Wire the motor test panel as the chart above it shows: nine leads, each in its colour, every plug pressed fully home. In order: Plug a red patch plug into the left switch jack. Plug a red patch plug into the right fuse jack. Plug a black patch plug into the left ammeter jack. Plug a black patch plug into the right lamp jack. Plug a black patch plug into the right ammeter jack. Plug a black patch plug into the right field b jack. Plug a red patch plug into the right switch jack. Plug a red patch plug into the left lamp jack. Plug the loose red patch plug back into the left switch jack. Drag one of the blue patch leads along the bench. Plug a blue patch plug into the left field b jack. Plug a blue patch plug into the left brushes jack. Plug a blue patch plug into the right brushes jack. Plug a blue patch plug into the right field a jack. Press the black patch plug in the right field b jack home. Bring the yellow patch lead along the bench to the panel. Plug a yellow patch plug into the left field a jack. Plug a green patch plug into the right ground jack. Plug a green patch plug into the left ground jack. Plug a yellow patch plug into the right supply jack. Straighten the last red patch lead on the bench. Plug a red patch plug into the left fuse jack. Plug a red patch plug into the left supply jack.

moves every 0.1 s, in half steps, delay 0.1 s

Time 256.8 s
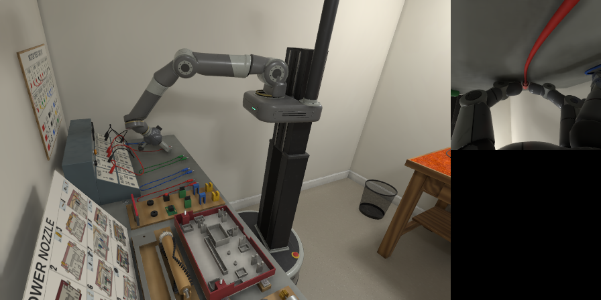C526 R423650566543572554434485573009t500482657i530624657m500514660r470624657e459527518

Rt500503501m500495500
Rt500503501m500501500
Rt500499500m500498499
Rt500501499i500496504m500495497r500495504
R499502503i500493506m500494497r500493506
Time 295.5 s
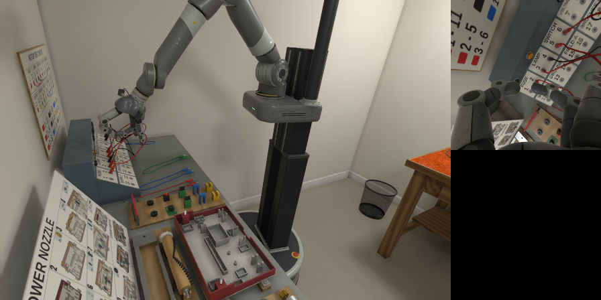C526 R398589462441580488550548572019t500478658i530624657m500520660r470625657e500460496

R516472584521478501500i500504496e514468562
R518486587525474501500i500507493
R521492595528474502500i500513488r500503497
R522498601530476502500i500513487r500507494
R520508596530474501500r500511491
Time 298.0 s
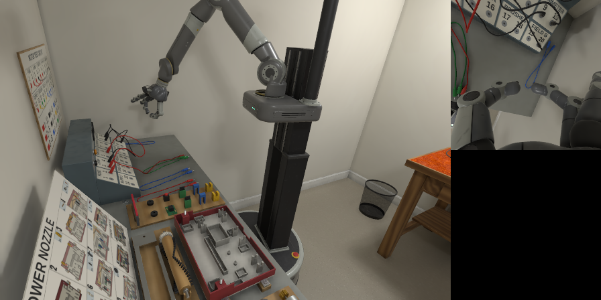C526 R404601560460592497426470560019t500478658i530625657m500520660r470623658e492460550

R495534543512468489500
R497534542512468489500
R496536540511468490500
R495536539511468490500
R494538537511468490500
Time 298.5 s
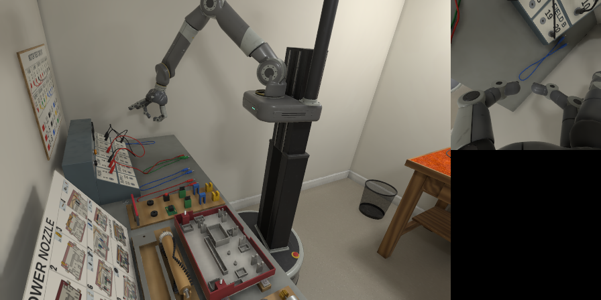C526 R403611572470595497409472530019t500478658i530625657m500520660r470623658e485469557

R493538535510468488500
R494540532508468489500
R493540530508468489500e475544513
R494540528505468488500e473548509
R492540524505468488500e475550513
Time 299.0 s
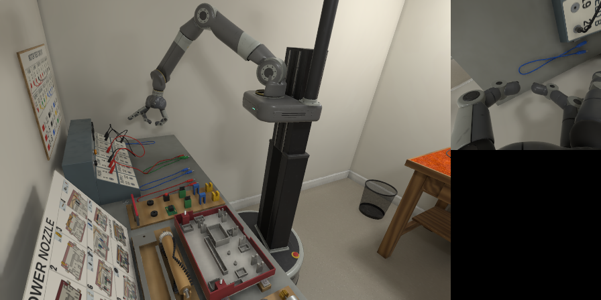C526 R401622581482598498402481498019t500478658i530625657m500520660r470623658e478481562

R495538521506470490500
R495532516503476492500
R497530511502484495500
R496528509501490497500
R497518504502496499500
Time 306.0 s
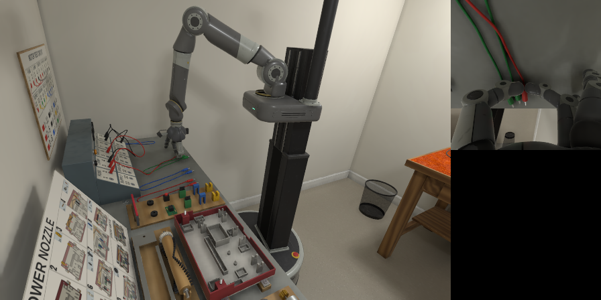C526 R443649541498600504454495589000t500484657i530612667m500508660r470610669e470486524

R494484510i500498501r500504497
R496490506r500504497
Rt500502499i500502499
hold
hold
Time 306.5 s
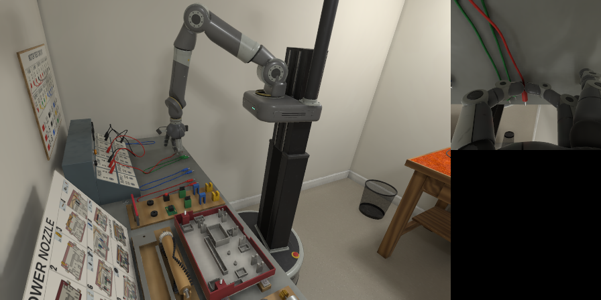C526 R442646543498600504454495588000t500484657i530609669m500508660r470614666e471483524

R486502503501486502500
R472502503502474504500t500503498
R467504501504470503500i500499500m500497499
R469504500504468503500t500504498i500498501m500496499r500500499
R469502500502468504500i500496502m500495498r500498501
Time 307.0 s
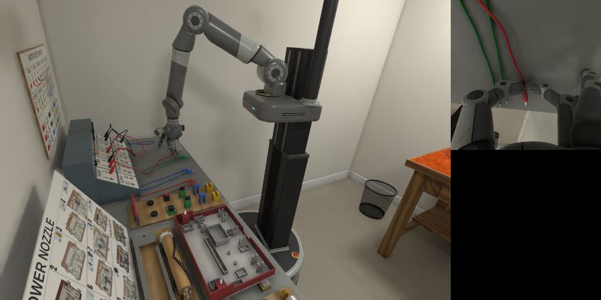C526 R436647543495600506438493578000t500485657i530609669m500508661r470614666e470485525

R468502503502470504500t500504498i500493504m500494497r500497502
R468504503504470503500t500504498i500492505m500493496r500499501
R471506501504472503500i500492504m500492495r500501500
R482512500501484502500i500494503r500501499
R494516501t500505497m500491495
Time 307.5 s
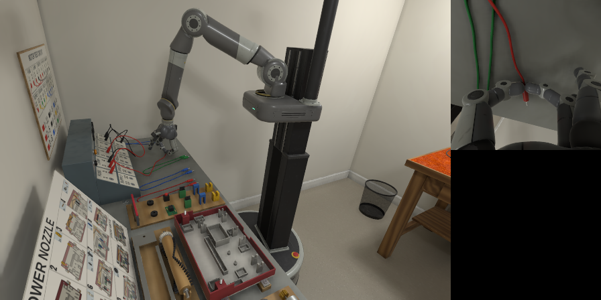C526 R428648543491599506419489557000t500486657i530599674m500509661r470608670e469487526

R498516501t500504498i500496502m500493496r500498501
R502512499t500503499i500499501m500495498r500496502
Rt500502500i500503498r500498501
Ri500505497m500494497
R500502500t500502500i500503498m500493496r500499500
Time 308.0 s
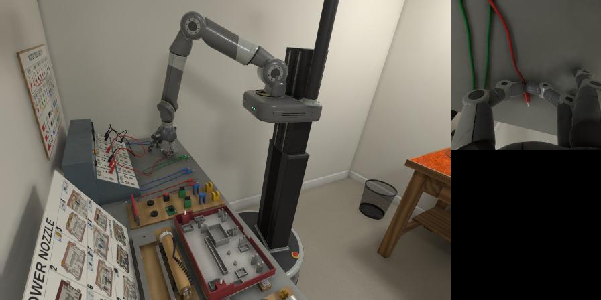C526 R427651544491599506419489557000t500487656i530598675m500509662r470605672e467490527

R500502500i500501500r500497501
R500502500500498500500i500498501m500495497
Rt500501499i500499501m500498499r500501500
Rt500499500m500501500r500503499
Rt500498500m500503500
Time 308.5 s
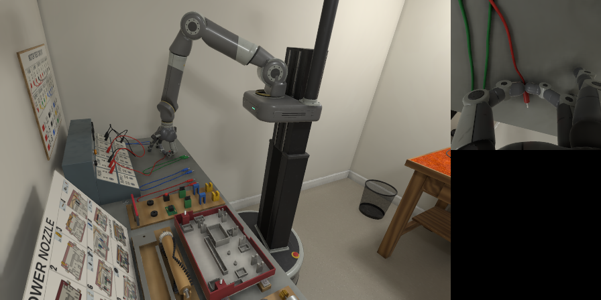C526 R427651544491599506418489556000t500486657i530600674m500508661r470604672e467490527

Rt500496500i500500499m500504500
Rt500495500i500501499m500505500
Rt500491500i500511493m500511499r500509494
Rt500495501i500517490m500509499r500513491
Ri500516489r500513490
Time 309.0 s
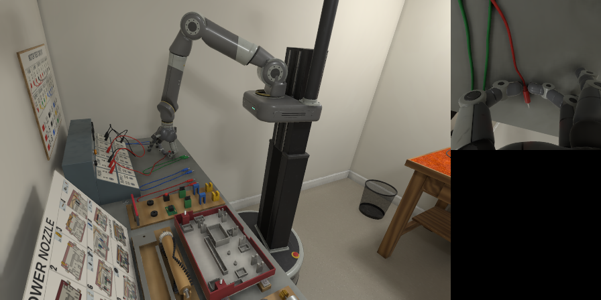C526 R427651544491599506418489556013t500480657i530606671m500516661r470609669e467490528

Rt500499501i500513490r500511491
Ri500509493r500508493
Ri500507495
R500498500
R500488500
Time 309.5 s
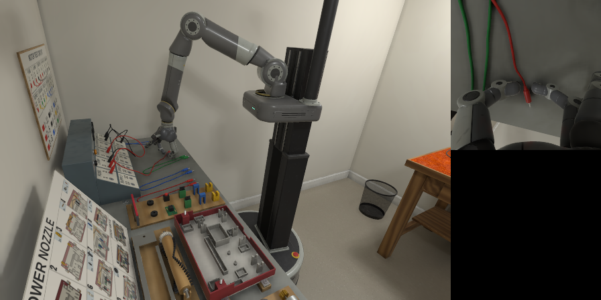C526 R427651544491599506418489556020t500478658i530624657m500521660r470623658e467490528

R502476499r500501499
R505466497
R512456492499500498500i500501499
R520438486493500490500e529452487
R525420483487500480500e536444495
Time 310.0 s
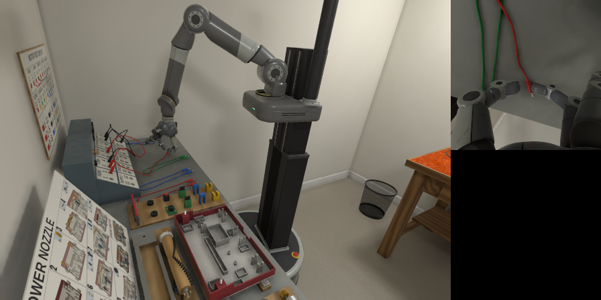C526 R429642542492600505418491556020t500478658i530624658m500521660r470624657e470484526

R527412482484500477500e538444503
R526410485485500479500e537448506
R524412485486500478500e535456507
R519414488489500479500
R512426494507498483500
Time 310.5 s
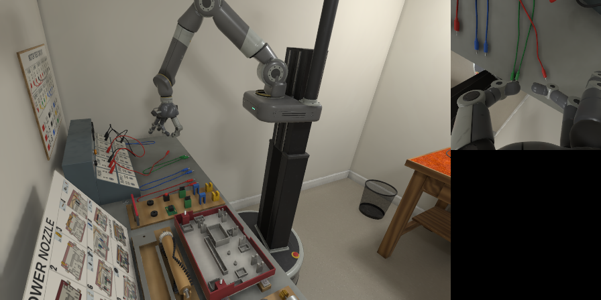C526 R437618537511599492419514556020t500478658i530623658m500521660r470624657e481469527

R509442500524496490500
R501472502528498493500
R494498510524498494500
R489512517522498495500
R487516518523498497500
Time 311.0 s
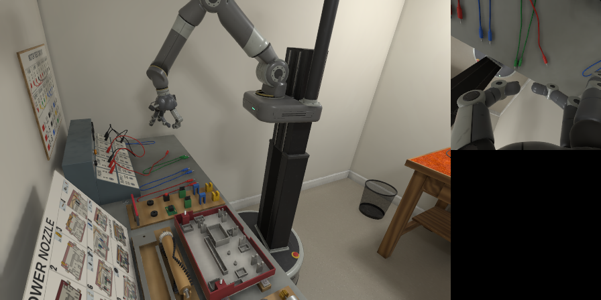C526 R437609539518598510418509557020t500478658i530623658m500521660r470624657e487465515

R479538520529498499500
R469564527533498503500
R468572525530500507500
R476564515525500510500
R488550506519500511500
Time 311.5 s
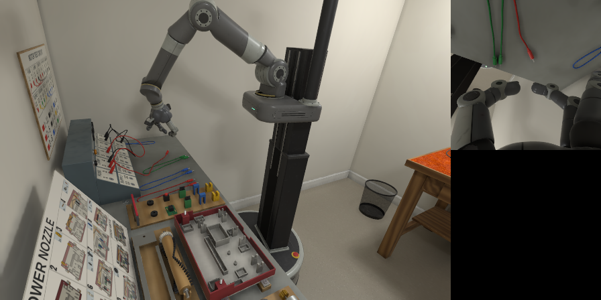C526 R431622546517592535419493558020t500478658i530623658m500521660r470625657e479481499

R495538503513500507500
R498522501506498504500
R498508501
hold
hold
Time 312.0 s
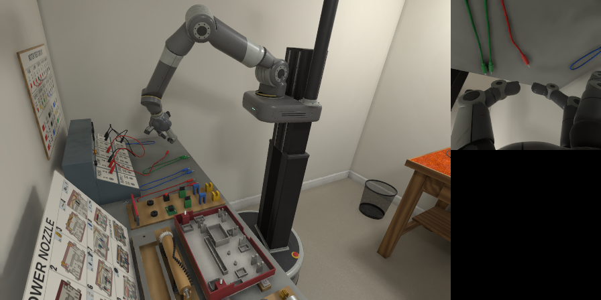C526 R429629546513590542419485556020t500478658i530623658m500521660r470625657e477490491

R498516501510488497500
R496532500520478494500
R495538496521474494500
R496538497521472494500
R496538502523472493500
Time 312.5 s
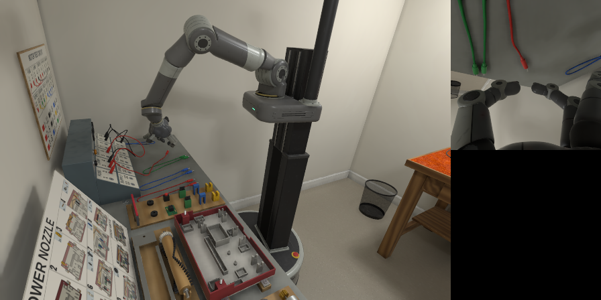C526 R428636546508583555410482540020t500478658i530623658m500521660r470625657e478499483

R496538500523472493500
R497538499521472494500
R497536499520474494500
R498532501512484496500
R500530500
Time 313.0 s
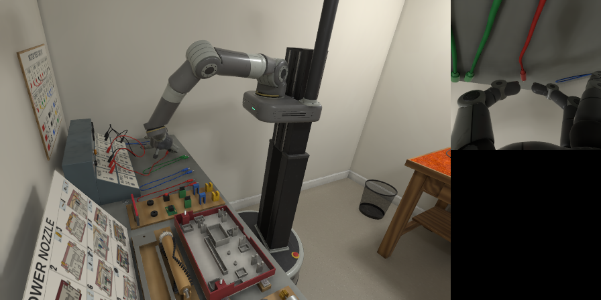C526 R427646547498570571402483514020t500478658i530623658m500521660r470625657e482519468

R500526500
R500520500
R500512500
R499510498
Rt500504501m500495500
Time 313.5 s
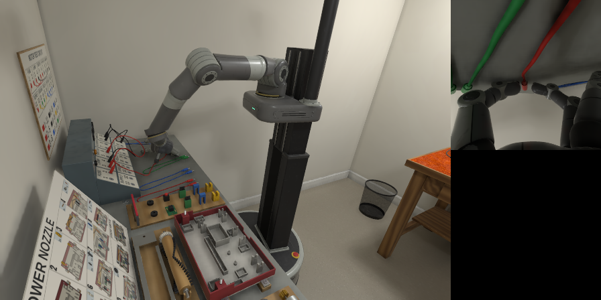C526 R427650547497570571402483513019t500478657i530623658m500521660r470625657e482524468

R499508498501500502500
R497508499m500495500
Rt500503501m500495500
Rt500503501m500495500
Rt500503501m500495500
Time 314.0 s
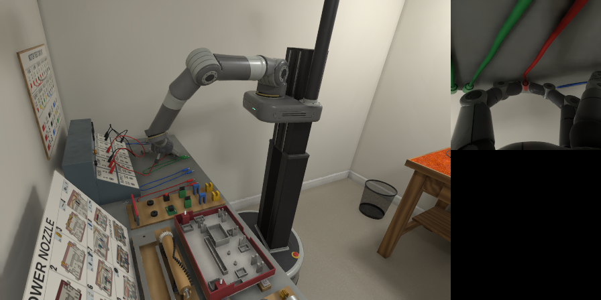C526 R427650547498570572402484513010t500481657i530623658m500514660r470625657e482525468

Rt500503501m500495500
Rt500504501m500498500
Rt500499500m500499499
Rt500501499i500499500m500496497r500498502
Rt500501499i500496504m500494496r500494505
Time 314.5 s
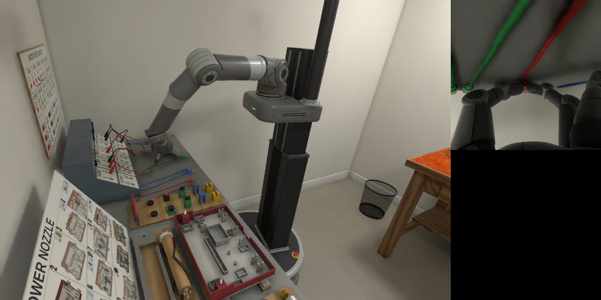C526 R427650547498570572402484513005t500483657i530623658m500512661r470625657e482525468

Ri500493506r500493506
R497504499i500494505r500492506
R497496499i500494505r500492506
R497486499i500495504r500492506
R500480500t500503499i500496503m500495498r500492505
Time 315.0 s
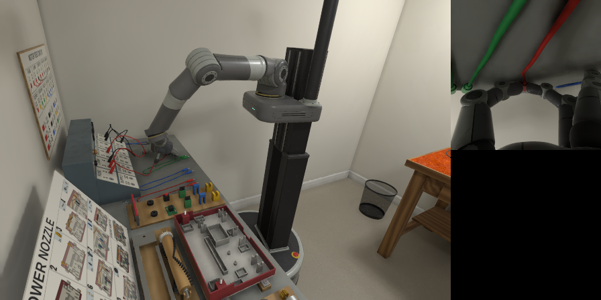C526 R427650547497570572402483513005t500483658i530615666m500510660r470615665e482524467

R501476502t500502499m500497499r500492505
R501472502i500501499
R500476500i500503498r500499501
Rr500502499
Ri500504497r500503498
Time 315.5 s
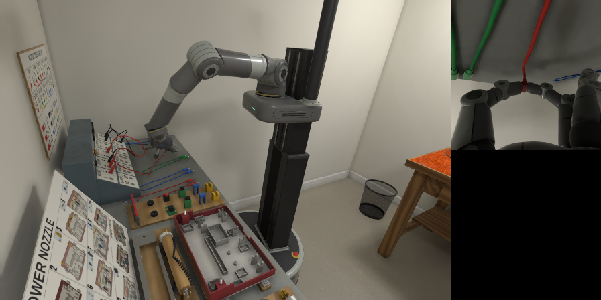C526 R427643547497570572402483513005t500482658i530612668m500510660r470607670e484519467

hold
hold
R500498500t500504498i500503498m500495498
R500496500t500506497i500500499m500492496r500497502
R500492500t500507496i500498502m500490495r500494504
R500488500i500495504r500493504
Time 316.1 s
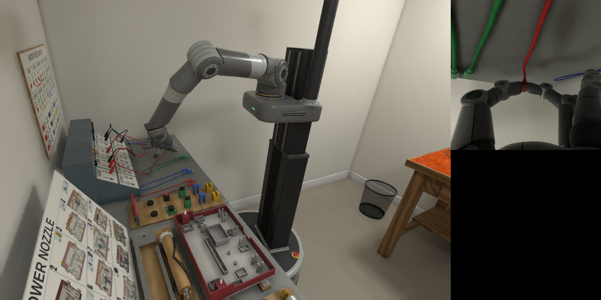C526 R427643547497570572402483513004t500483658i530615666m500510660r470609668e484519467

R500480500t500507496i500492505m500489494r500492505
R499474498i500492505r500492504
R498472496495506512500i500495503r500493504
R497470495489514523500i500494503r500495502
R496468488487516527500
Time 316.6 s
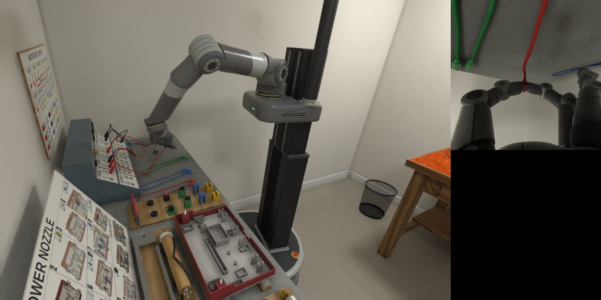C526 R427638547496571571403479515004t500483658i530605671m500510660r470598675e485513466

R494468483485516528500t500509495m500487493
R493468481485516528500t500510494i500495502m500485491
R492468480485518528500t500510495i500495502m500486492r500499501
R492470480482518527500t500510494i500495502m500485491
R489470479481516525500t500512493i500496502m500483490
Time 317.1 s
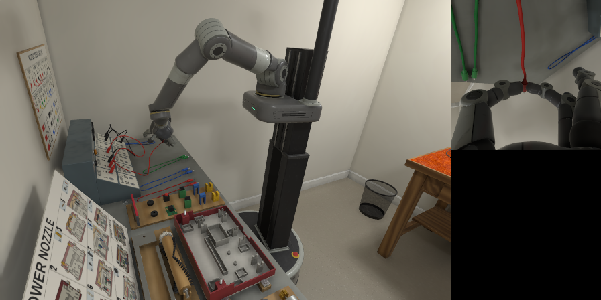C526 R425629542486578562416458534004t500483658i530598675m500510661r470595676e490501466

R489470479481516525500t500511493m500484490
R491472478481516525500t500509494i500497501m500486492r500499500
R490472476480514526500t500510494i500499500m500485491
R487472475479514524500i500499500m500486492
R488474477478516523500t500508495m500488493
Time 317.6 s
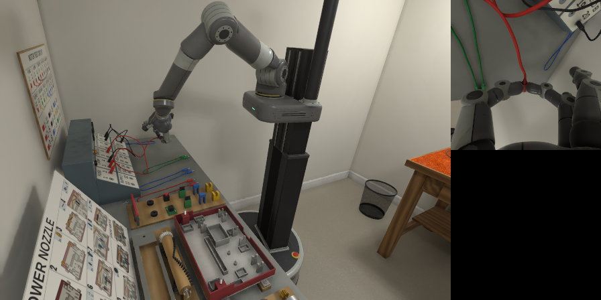C526 R421621535474583550435447555004t500483658i530593677m500510661r470593677e495489468

R490476476478516523500t500507496m500489494
R488476477476514523500
R488476477476514523500i500501500r500501500
R488476477476516523500t500508495m500488493
R486478473475516522500t500509494m500486492
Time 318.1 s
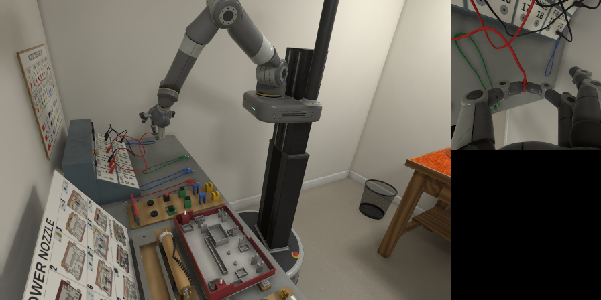C526 R418614528462585536456449574004t500483658i530593676m500510661r470594677e498477475

R486478473475514522500t500507495m500489494r500499500
R485478476475514522500
R487478475475516522500t500509495m500487493r500500499
R485480472475516522500t500507495m500489494r500501500
R485482470475516522500
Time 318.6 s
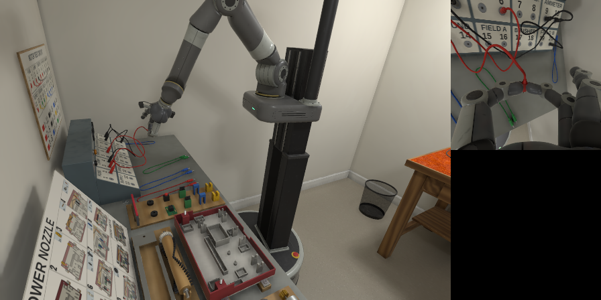C526 R414607521448583523479462590004t500483658i530594676m500510661r470593677e499467485

R483482471475516522500
R483484471477516521500
R482486469478516523500
R479488468478516523500t500509495m500487493
R479488468481518523500t500510494m500485491e495510489
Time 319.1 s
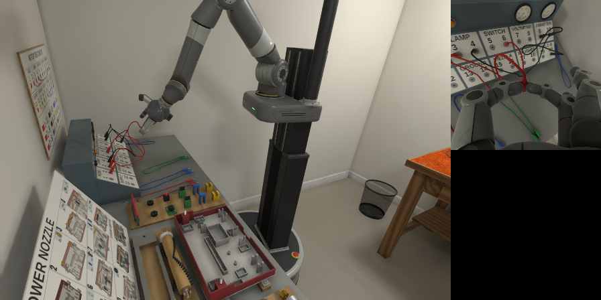C526 R409603512435574514500481598004t500483658i530594676m500510661r470594677e498463492

R477492469481520525500m500486492e495518473
R477496464483520524500m500485491e494526467
R476500465485520523500t500511493m500483489e496532457
R475502468486522525500t500513492m500481488e496542448
R474508466490522528500t500514491m500479486e497552441
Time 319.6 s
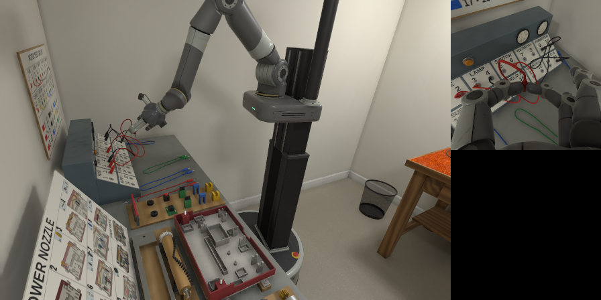C526 R402601503423561516521501598004t500483658i530594676m500510661r470594677e497469486

R473514464491524527500t500515491m500478485
R469522466491524527500
R468528469493524526500
R468540472493524526500
R465550471493524526500
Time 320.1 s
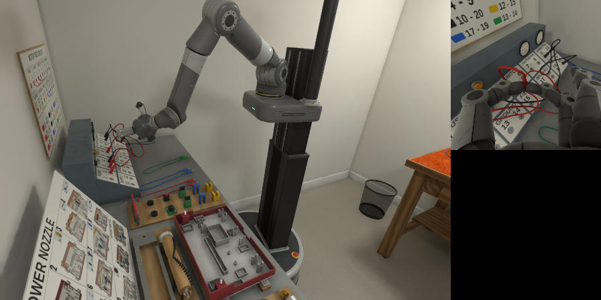C526 R394605494415543530540518590004t500484658i530594676m500511661r470594677e496486469

R467556474495518521500
R469556480497512515500
R475548486498508510500t500513491m500480487
R481536489t500510494i500498501m500483490r500498500
R490520494t500508495m500486492
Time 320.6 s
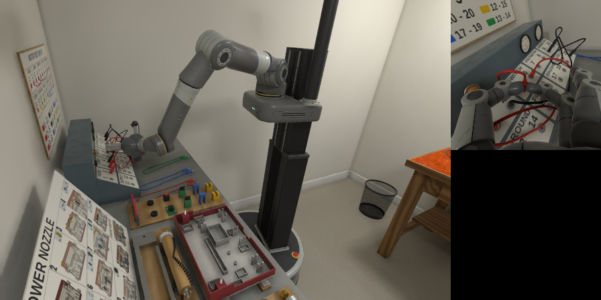C526 R385619488414530542550530581004t500484658i530594676m500511661r470594677e492511461

Rt500508496i500499500m500487493r500499500
Rr500501500
Ri500501499
hold
hold
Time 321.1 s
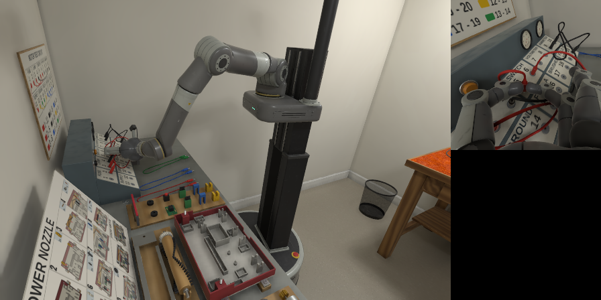C526 R384621487414530542550530581004t500483659i530593677m500510661r470594677e491514460

R502490504
R505480509
R502474513
R497474515
R497484513
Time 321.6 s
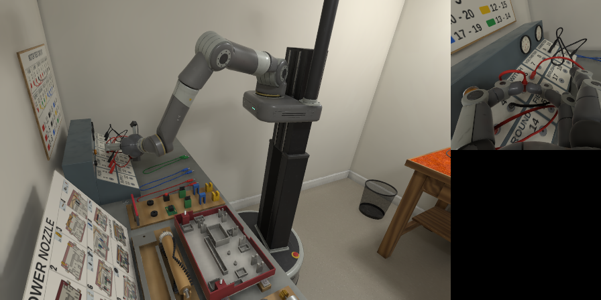C526 R384617489414530541550530581004t500483659i530593676m500510661r470594677e492511461

R498494505
hold
hold
hold
R497498504
R492498506
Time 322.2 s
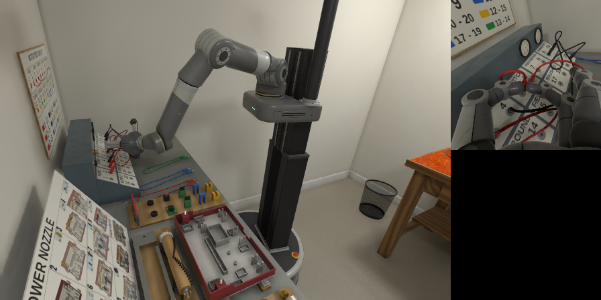C526 R384616490414530542550530581004t500483659i530593676m500510661r470594677e492509462

R483516502
R478534496
R481530494
R491516496
R497508499i500501500r500501499
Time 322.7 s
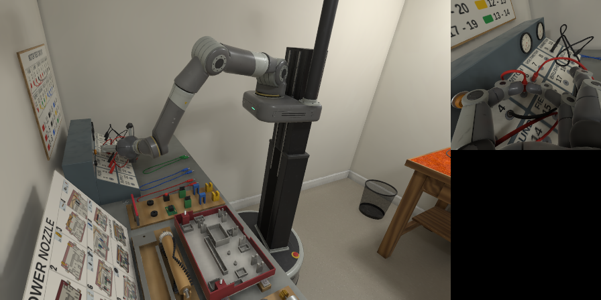C526 R379621490414530542550530581004t500483659i530593676m500510661r470594677e489515463

R496508497t500509494m500485491
R494508496t500511493m500483489
R496506497t500512493m500481488
R499506498t500514492m500479486
Rt500515491m500477485
